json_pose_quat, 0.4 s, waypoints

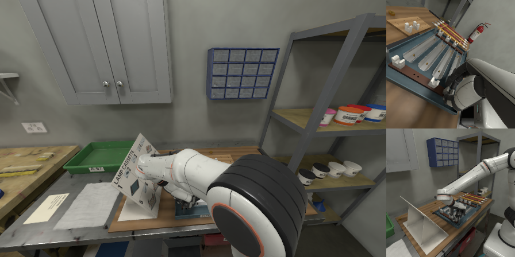R 437 159 62, 1 1 -100, -3 -100 -1, 25, tips 21 43 176, 34 89 178, 9 90 178, -14 57 93, -30 56 84. Base. Head -5 28. Camera 32 150 680, 88 -7 -46, -8 -100 0
{"arm": {"position": [0.437, 0.159, 0.062], "rotation": [0.007, -1.000, 0.014, -0.006], "gripper": 0.025, "thumb": [0.021, 0.043, 0.176], "index": [0.034, 0.089, 0.178], "middle": [0.009, 0.090, 0.178], "ring": [-0.014, 0.057, 0.093], "little": [-0.030, 0.056, 0.084]}, "base": [0.000, 0.000, 0.000], "head": [-0.082, 0.482]}

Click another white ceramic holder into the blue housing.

{"arm": {"position": [0.460, 0.141, 0.103], "gripper": 0.033, "thumb": [0.021, 0.039, 0.176], "index": [0.034, 0.093, 0.177], "middle": [0.009, 0.094, 0.178], "ring": [-0.014, 0.057, 0.094]}}
